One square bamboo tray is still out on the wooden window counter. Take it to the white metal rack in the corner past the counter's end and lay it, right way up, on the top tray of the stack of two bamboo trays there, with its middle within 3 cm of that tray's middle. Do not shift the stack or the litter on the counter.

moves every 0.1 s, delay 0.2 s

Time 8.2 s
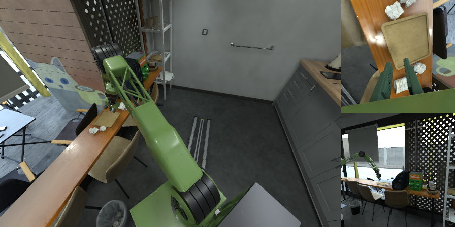C545 R359718466468595507408467520026e423566405

hold
R499503500
R498511500
R497521500
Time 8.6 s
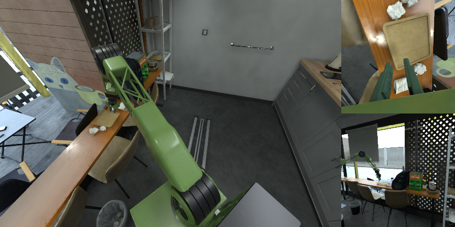C545 R359718466468595507408468520026e422566405

R497529501
R497533501
R496535501
R496534501
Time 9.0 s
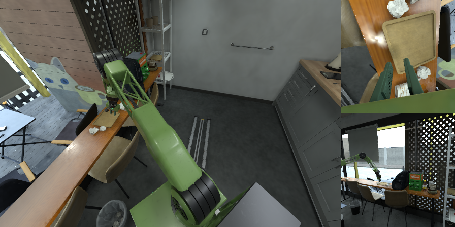C545 R358727466468595507407468520026e420572407

R496533501
R497530501
R498524501
R499516500500500500492
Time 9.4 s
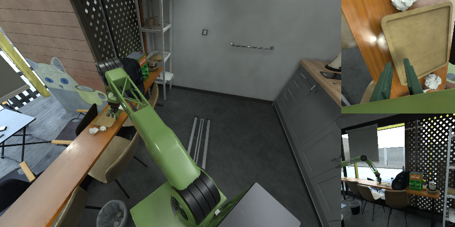C545 R357742466468595507407468520026e417585410

R500510500
R502506500
R505502499
R509500498
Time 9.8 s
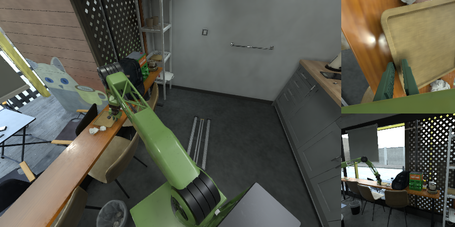C545 R356748466468595506407468520018e416592411

R514499498
R520500497
R524500496
R527501495
